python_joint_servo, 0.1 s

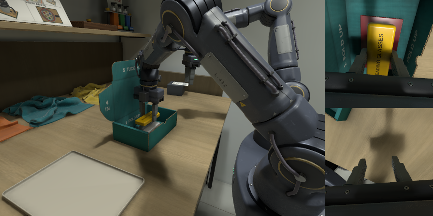R joints -5 19 6 91 -22 75 -24, 461 -216 183, 0 1 -100, 66 -76 0, 50. L joints -13 49 17 77 -34 68 -47, 527 34 70, 0 1 -100, -100 -2 0, 44. Torso joints 451. Base. Camera 173 576 363, 44 -82 -36, -87 -49 4
right.servo_j([-0.079, 0.326, 0.101, 1.585, -0.387, 1.310, -0.423])
right.gripper.move(0.050)
left.servo_j([-0.223, 0.852, 0.295, 1.352, -0.586, 1.194, -0.829])
left.gripper.move(0.044)
torso.move(0.451)
base.move(0.000, 0.000, 0.000)

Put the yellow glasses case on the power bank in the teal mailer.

right.servo_j([-0.079, 0.326, 0.101, 1.586, -0.387, 1.309, -0.423])
right.gripper.move(0.049)
left.servo_j([-0.216, 0.877, 0.284, 1.374, -0.599, 1.145, -0.817])
left.gripper.move(0.034)
